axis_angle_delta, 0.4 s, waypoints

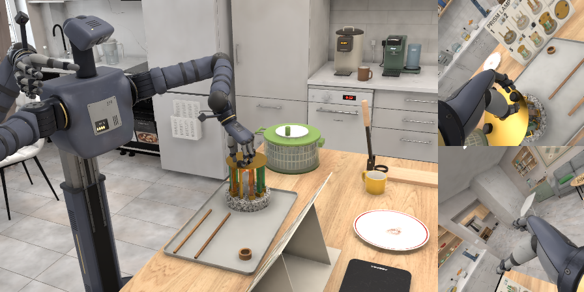R 517 -380 647, 95 29 -13, 30 -95 5, 96, tips 15 -12 123, 21 106 124, 4 106 125, -13 107 122, -28 104 102. L 545 225 196, 0 0 -100, -100 7 0, 33, tips 15 -23 124, 24 -71 125, 6 -71 125, -10 -40 66, -22 -39 59. Camera 1409 -892 866, -60 70 -40, 77 63 -6

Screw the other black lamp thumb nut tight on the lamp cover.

right position: 0.0 0.0 0.0
left position: 0.1 0.0 -0.1; rotation: 0.00 0.00 1.00 48.7; thumb: 0.0 0.0 0.0; index: 0.0 0.0 0.0; middle: 0.0 0.1 0.0; little: 0.0 0.0 0.0
